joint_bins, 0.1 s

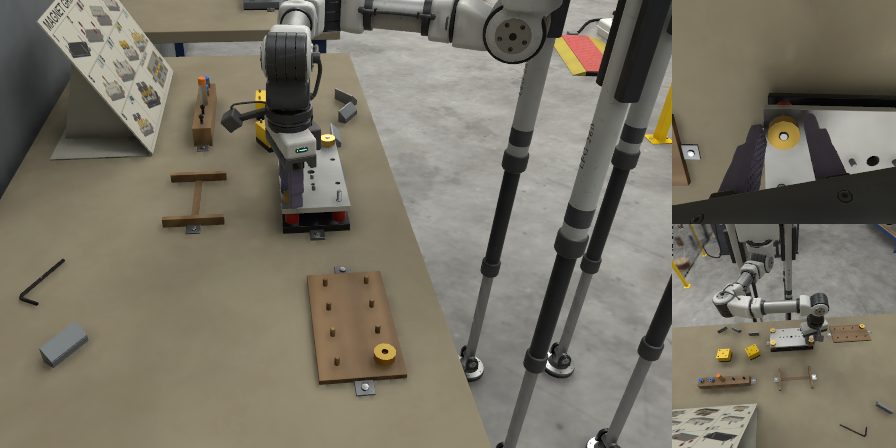R joints 27 90 -84 110 -88 96 -112, 655 221 67, 0 0 -100, 25 -97 0, 35. Torso joints 622. Base. Camera 688 1062 608, -10 -81 -58, -99 11 2

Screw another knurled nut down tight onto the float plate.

128 128 128 128 128 128 127 0 128 128 128 128
